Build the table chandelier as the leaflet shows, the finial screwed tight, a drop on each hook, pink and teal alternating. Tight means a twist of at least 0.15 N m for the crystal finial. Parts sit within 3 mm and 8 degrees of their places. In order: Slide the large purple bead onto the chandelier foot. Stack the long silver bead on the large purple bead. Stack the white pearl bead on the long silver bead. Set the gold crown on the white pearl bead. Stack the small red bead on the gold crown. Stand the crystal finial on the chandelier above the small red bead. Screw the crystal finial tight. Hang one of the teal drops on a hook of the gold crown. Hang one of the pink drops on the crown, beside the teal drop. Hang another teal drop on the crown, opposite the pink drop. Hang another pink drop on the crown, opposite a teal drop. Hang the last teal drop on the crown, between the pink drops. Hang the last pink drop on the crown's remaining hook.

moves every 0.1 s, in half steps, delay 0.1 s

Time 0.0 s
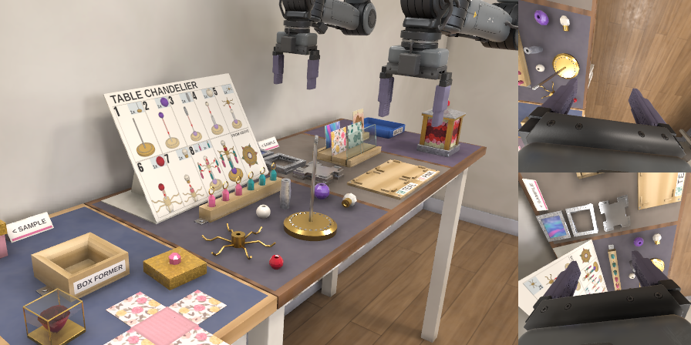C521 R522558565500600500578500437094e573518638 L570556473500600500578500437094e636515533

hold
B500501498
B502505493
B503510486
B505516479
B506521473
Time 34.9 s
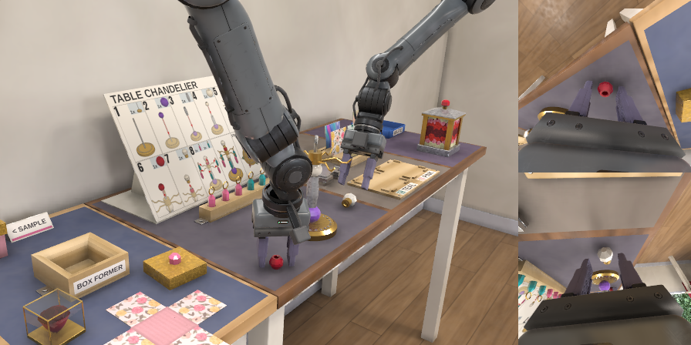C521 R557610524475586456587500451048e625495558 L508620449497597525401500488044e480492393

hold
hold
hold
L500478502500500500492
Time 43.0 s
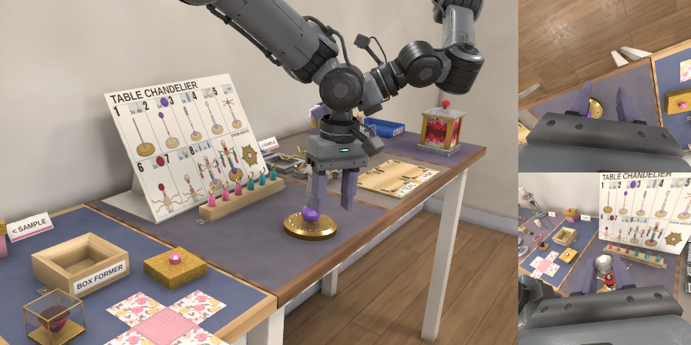C521 R527558488414550512514500599031e612505546 L532592447500600500405500469045e478491402

hold
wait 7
R502514500504500501500
R504528501507500503500e511512483
R504526499e519512484
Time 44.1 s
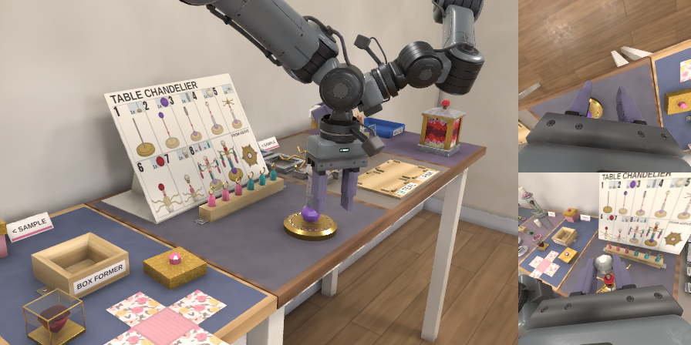C521 R527560489414550513514499599031e612505546 L532592447500600500405500469045e478491402

R502520500e518508490
R500516502
R500514502500500500518
R500508502
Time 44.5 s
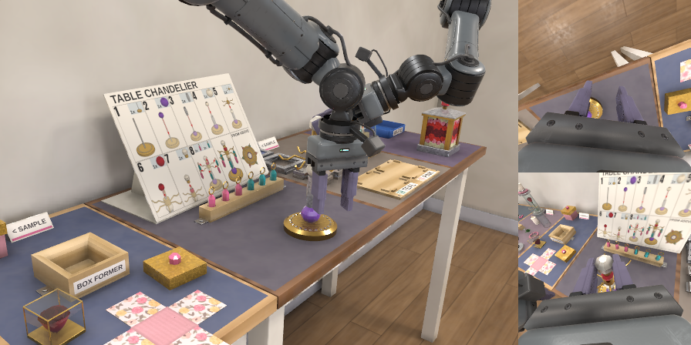C521 R527565488414549513514498599031e615507543 L532592447500600500405500469045e478491402

hold
hold
hold
hold
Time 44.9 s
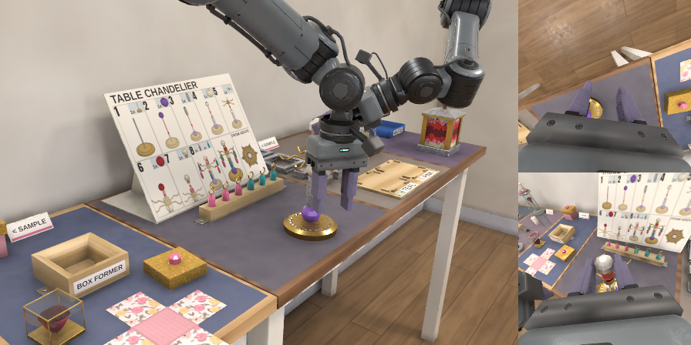C521 R527566489414549513514498599042e615507543 L532592447500600500405500469045e478491402

hold
hold
R522488499 L502478518
R548480502500502498483e541498501 L502456538
R558494522499512496500e567504489 L504444554500502500500
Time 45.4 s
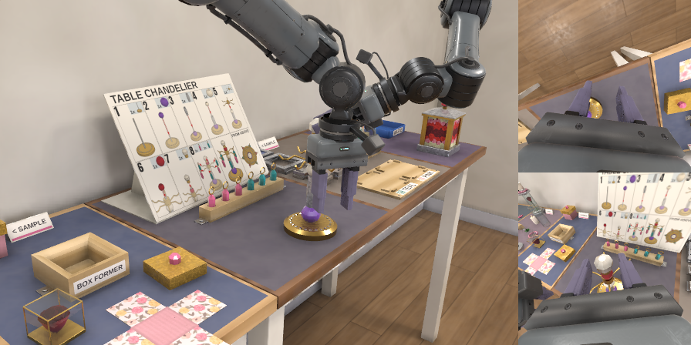C521 R529565488414548514514498599049e616507543 L532590448500600500405500468045e478491403

R553516546499524494500e576508475 L503440559
R542532560498530492500e563508472 L502438563500504500500e493474579
R531540567498532490500e547506471 L500440566e484448598
R521546569496534491500e535508472 L496448564498502500500e485436601
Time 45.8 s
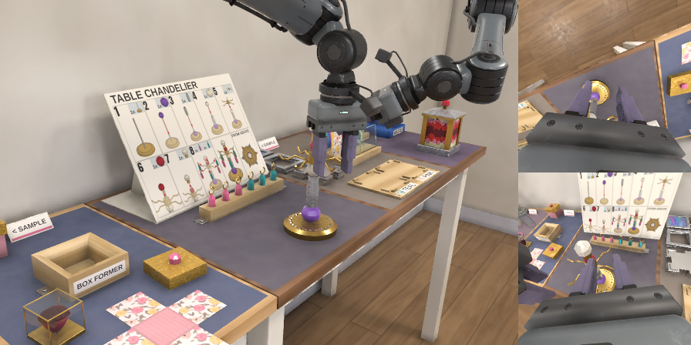C521 R540566495418552523526498597032e631508540 L533578459500600500405500470045e477488416

R519550568496534491500 L495456562498502500500e491436590
R516550564496532493500 L494472555e497448570
R514548564496532493500 L493488544500502500500e500460549
R514548563494534491500 L497498523e501480524
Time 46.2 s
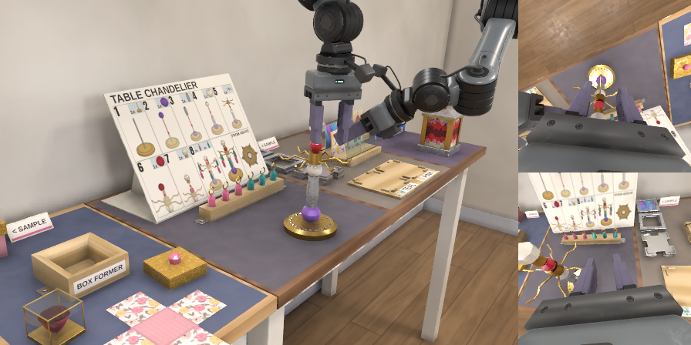C521 R545577512431558543552498586032e635510535 L532567475500600500404500472045e475475435

R512544557494532493500 Le499492506
R508538545495524495500
R505528534495516495500
R502514520497510497500
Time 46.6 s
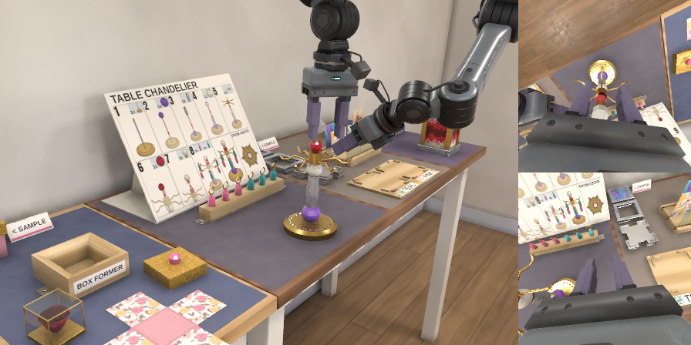C521 R547587524445563554569498572032e634511533 L532567477500600500404500472045e475472438

hold
hold
R502500500
hold
hold
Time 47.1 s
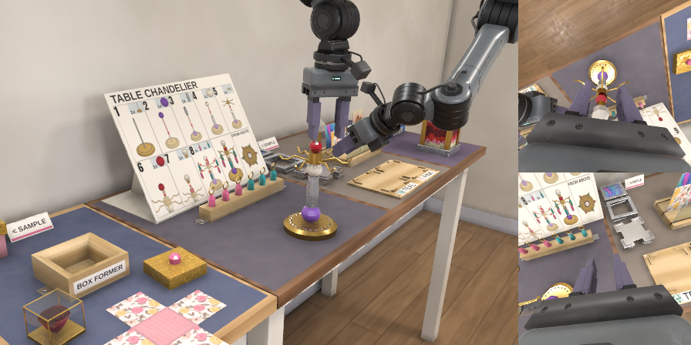C521 R548589527448565556572498569032e633511532 L532567478500600500404500472045e475472438

hold
L491508526500502500500
L484514550500504500500
L485512552500504500500
L489508541500504500479
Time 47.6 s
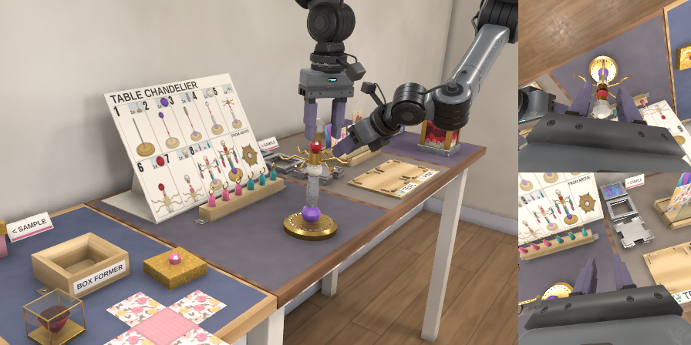C521 R548589527448565556572498569032e633511532 L530569483500600500404500474045e477472441

L493506524
L498506509
hold
hold
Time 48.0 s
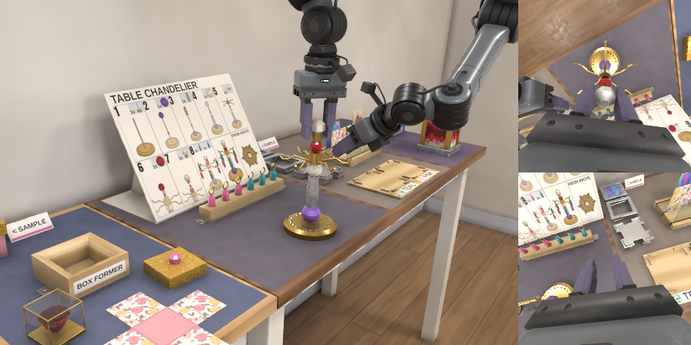C521 R548589527448565556572498569032e633511532 L528570489500600500403500475030e478472443

hold
L500502500500500500492
R500500500
L500502500500500500504
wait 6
L500502500500546500500
L500502500500592500500e496470521
